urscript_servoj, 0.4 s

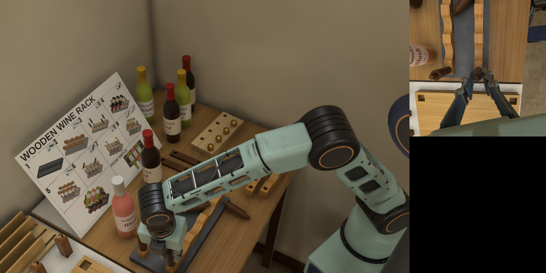R joints -68 32 -10 89 -5 63 116, 329 425 104, 11 -15 -98, -82 -58 -1, 21. Torso joints 306. Base. Camera -145 724 1070, 53 -47 -71, -65 -76 0
servoj([-1.1801, 0.5644, -0.1832, 1.5494, -0.0833, 1.1054, 2.0175])
rq_move(215)
set_torso([0.306])
set_base([0.000, 0.000, 0.0000])

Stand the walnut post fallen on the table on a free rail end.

servoj([-1.1803, 0.5645, -0.1833, 1.5516, -0.0834, 1.1026, 2.0180])
rq_move(189)
set_base([0.000, 0.000, 0.0001])
